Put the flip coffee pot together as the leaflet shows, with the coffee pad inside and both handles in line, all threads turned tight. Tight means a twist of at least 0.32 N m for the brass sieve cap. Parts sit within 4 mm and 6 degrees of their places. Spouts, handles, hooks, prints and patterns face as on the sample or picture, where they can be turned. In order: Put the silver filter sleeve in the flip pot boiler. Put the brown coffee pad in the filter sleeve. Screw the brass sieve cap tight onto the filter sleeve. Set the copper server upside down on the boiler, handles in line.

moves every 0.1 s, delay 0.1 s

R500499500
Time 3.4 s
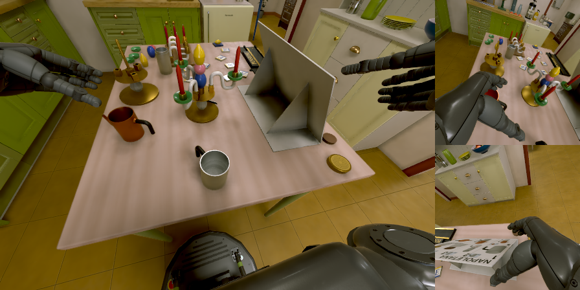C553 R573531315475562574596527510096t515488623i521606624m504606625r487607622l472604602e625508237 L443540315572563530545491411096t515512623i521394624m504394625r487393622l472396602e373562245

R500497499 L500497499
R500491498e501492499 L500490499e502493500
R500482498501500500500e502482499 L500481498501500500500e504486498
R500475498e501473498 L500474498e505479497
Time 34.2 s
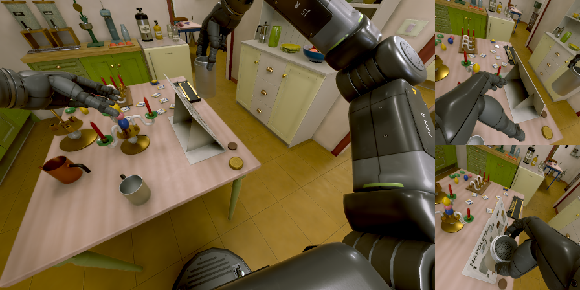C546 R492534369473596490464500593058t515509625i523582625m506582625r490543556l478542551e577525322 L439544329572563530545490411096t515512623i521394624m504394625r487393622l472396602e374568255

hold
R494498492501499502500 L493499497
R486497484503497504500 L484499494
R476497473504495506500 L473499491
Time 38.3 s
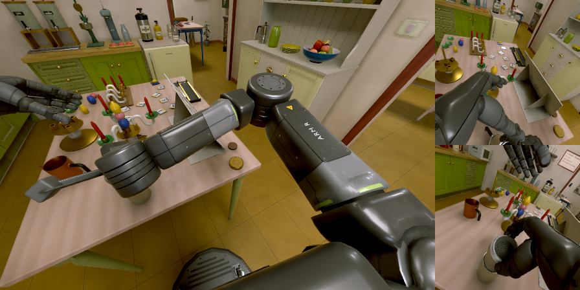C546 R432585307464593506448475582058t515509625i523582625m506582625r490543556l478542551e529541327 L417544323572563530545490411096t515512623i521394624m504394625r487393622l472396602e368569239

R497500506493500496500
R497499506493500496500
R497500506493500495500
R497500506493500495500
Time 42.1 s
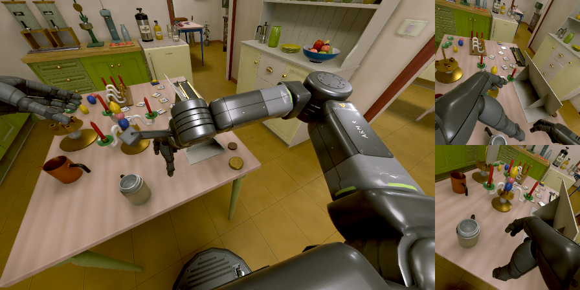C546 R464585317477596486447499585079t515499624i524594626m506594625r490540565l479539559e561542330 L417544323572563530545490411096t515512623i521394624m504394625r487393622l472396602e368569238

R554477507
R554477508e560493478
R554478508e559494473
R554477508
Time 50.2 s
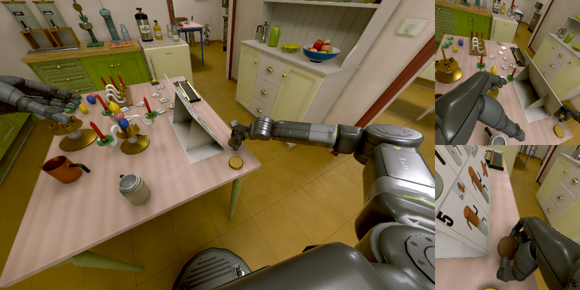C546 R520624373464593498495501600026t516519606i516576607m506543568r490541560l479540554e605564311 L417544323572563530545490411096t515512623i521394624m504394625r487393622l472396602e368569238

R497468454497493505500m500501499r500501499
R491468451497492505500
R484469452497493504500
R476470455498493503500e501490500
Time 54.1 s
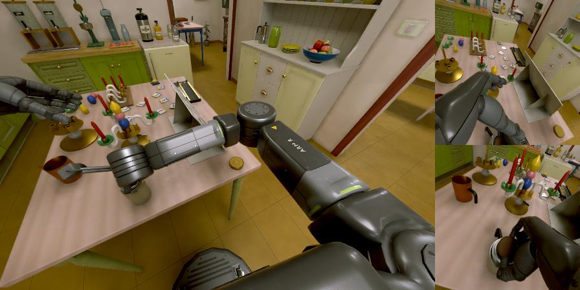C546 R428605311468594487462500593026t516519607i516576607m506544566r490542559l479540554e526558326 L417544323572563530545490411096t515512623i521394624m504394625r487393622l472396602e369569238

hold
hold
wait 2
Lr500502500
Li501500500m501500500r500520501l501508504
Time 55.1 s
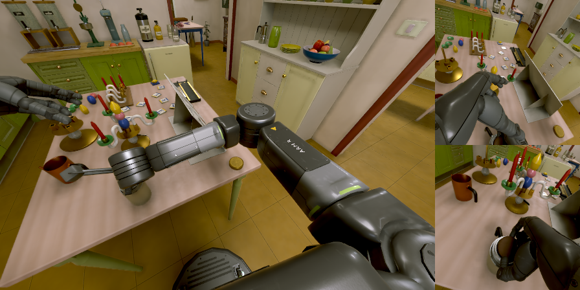C546 R428607311468594487462500593026t516519607i516576607m506544566r490542559l479540554e526559326 L417544323572563530545490411096t515512623i523395624m505394625r488447605l475437607e368569238

Lr501501487l500503475
Ll500500492
Rt500502500 Lt500498501i500506501m500503500r500499496l500500495
R501498499t500501500i500499500 Lt500492501i500508501m500508500
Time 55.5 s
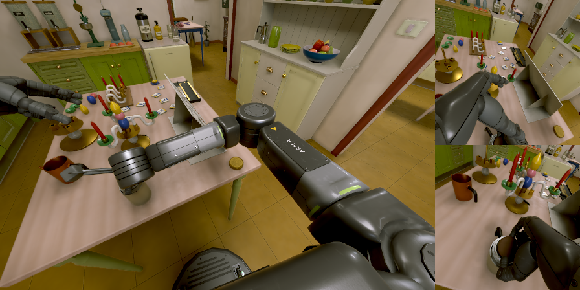C546 R428607311468594487462500593026t516519607i516576607m506544566r490542559l479540554e526559326 L417544323572563530545490411096t515512623i523394624m506394625r490460570l478461564e369569238

Rt500499500i500501500 Lt500489501i501507501m500512500
R501497499t499499500 Lt500493500i501505500m500505500
Lt500495500i500505500m500505500
R501497500t500499500 Lt500491501i500504500m500504500r500500499l501499499
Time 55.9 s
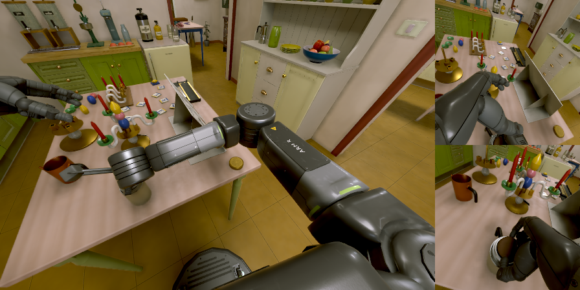C546 R428606311468594487462500593028t516518607i516577608m506544566r490542559l479540554e526559326 L417544323572563530545490411083t515502624i524404626m506404625r490460566l478461560e369569238

R501496500m500499504r500499503l500500502 Lt500498500i500501500m500502500r499500500l501500500
R501490499m500499505r500499505l500500503 Lm500501500r500500501
R504484499m500500506l500500503 L503500499r500500501
R514474500m500500504 L511503499501503502500
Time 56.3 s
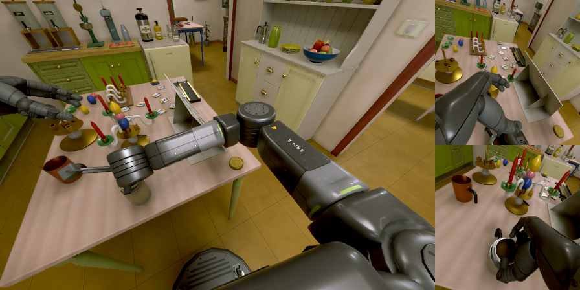C546 R428605311468594487462500593028t516517607i516577607m506543570r490541562l478540556e526558326 L417544323572563530545490411076t515498624i524407626m506407625r490460566l479461560e369569238

R526467501r500500502l500500502 L522508498502507504500
R540465501 L536515497503512508500
R549466501 L545520496504515511500
R553468502l500499501 L550523494504518513500
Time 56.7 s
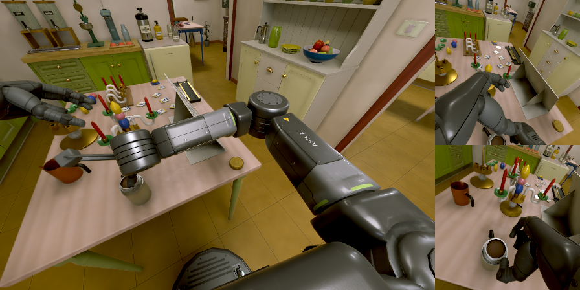C546 R437593311468594487462500593028t516517607i516577607m506543574r490541565l478540558e534551329 L425548322571566525538495408077t515499624i524407626m506407625r490460566l479461560e370571241

R554467502 L553525493504520515500
R553468501m500500501l501499501 L553526493504520517500
R553467501 L554526494504521519500
R553468501 L554526496504521520500
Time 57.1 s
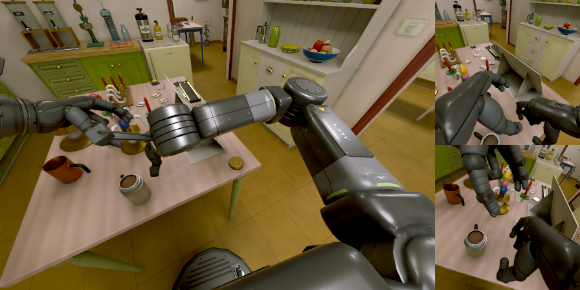C546 R457580312468594487462500593028t516517607i516577607m506543574r490541566l478539559e553544330 L444559319561579512513505401077t515499624i524407626m506407625r490460566l479461560e374574249

R554468502 L554527499504521519500
R554468502 L554528502504520518500
R554467501 L553528504504520518500
R553467501 L552529507504519517500
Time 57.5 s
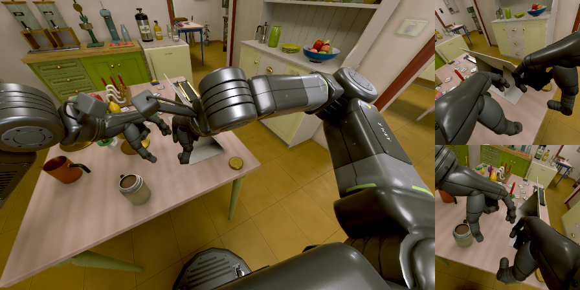C546 R478568313468594487462500593028t516517607i516577607m506543575r490541566l479539560e574539327 L464570318540592502481510402077t515499624i524407626m506407625r490460566l479461560e383575265

R553467501 L551530510504518516500
R552468501 L549530514504516514500
R552467501 L547531517503515513500
R552467501 L545532520503514511500
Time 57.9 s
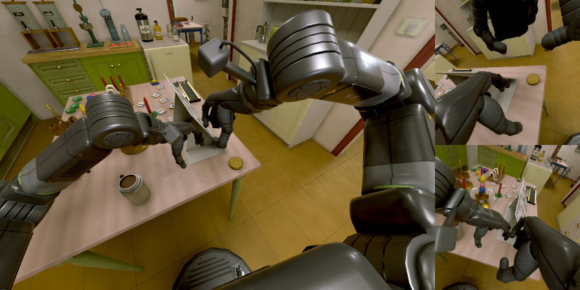C546 R499555313468594487462500593028t516517607i516577607m506543575r490541566l479539560e595537317 L484583322518598499455508411077t515499624i524407626m506407625r490460566l479461560e398576280

R551467501 L542532522503513509500
R549469501 L539533525503512506500
R544471501 L537533528502511505500
R534477500 L534534531502509503500
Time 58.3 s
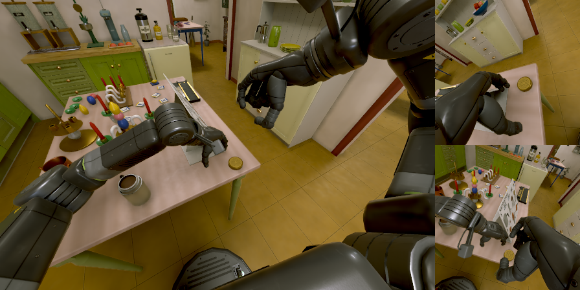C546 R519543314468594487462500593028t516517607i516577607m506543575r490541566l479539560e611538303 L501596331504600501438503421077t515499624i524407626m506407625r490460566l479461560e413577289

R523484500 L531534532501508501500
R511492500 L528534532501507500500e533504508
R503496500 L524531530501506499500e527494509
L518523524e519487509
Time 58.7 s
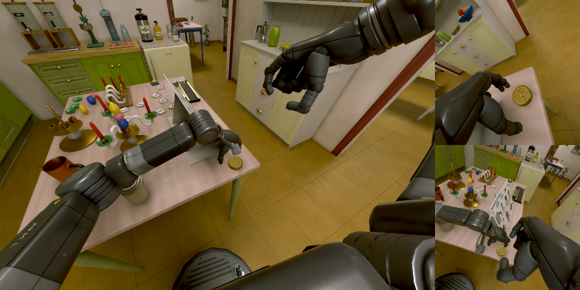C546 R530536314468594487462500593028t516517607i516577607m506543575r490541566l479539560e616539297 L514611344500600501429501430077t515499624i524407626m506407625r490460566l479461560e427580293

L511515518500502498500e513487507
Re503499496 L505507509e507492503
hold
hold
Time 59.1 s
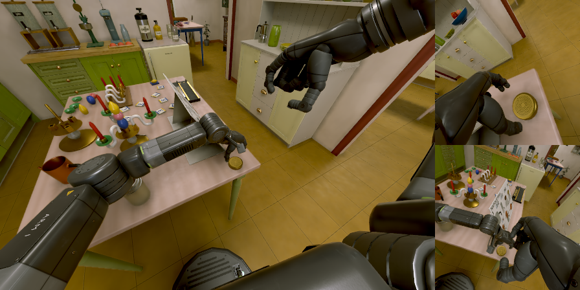C546 R530536314468594487462500593028t516517607i516577607m506543575r490541566l479539560e617539297 L520618351501600501426502433077t515499624i524407626m506407625r490460566l479461560e433575295

hold
hold
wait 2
R497499498 L498498500
hold
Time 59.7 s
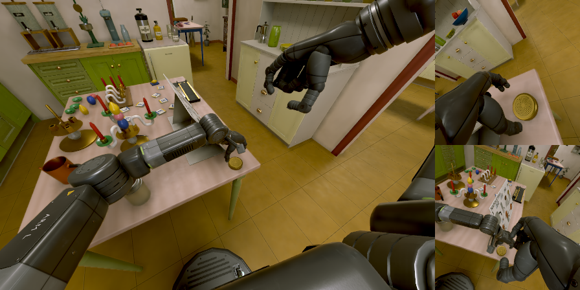C546 R530536315468594487462500593028t516517607i516577607m506543575r490541566l479539560e617539296 L520618351502600501426502433077t515499624i524407626m506407625r490460566l479461560e433575295

hold
L499499499
R499499499
hold
L501504498
L503512495501500500500e501498501
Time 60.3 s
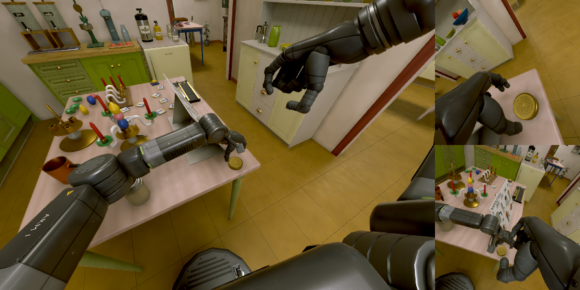C546 R530536314468594487462500593028t516517607i516577607m506543575r490541566l479539560e617539297 L520618352502600501426502433077t515499624i524407626m506407625r490460566l479461560e433575295

L504520493e501499501
L504523493
L504523494
L503518496
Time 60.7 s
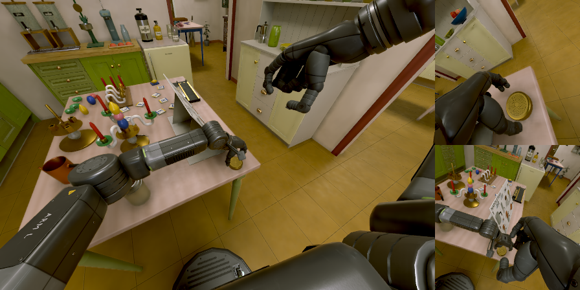C546 R530536314468594487462500593028t516517607i516577607m506543575r490541566l479539560e617539297 L521625350502600502426503433077t515499624i524407626m506407625r490460566l479461560e433576295

L500511498
hold
hold
L499501499
